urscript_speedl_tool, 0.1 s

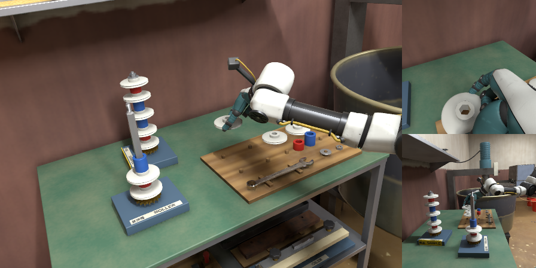R 39 401 857, -60 79 16, 25 0 97, 51, tips 16 1 124, 15 89 125, 6 45 62, -10 43 56, -22 42 51. Base. Camera 544, -5 46 89, 99 10 0

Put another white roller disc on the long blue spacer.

speedl(in_tool([0.190, -0.121, -0.071, 0.34, 0.01, -0.45]), a=5)
rq_move(160)
set_thumb([0.000, 0.000, 0.000])
set_index([0.000, 0.000, 0.000])
set_middle([0.000, 0.000, 0.000])
set_ring([0.000, 0.000, 0.000])
set_little([0.000, 0.000, 0.000])
set_base([0.000, 0.000, 0.00])
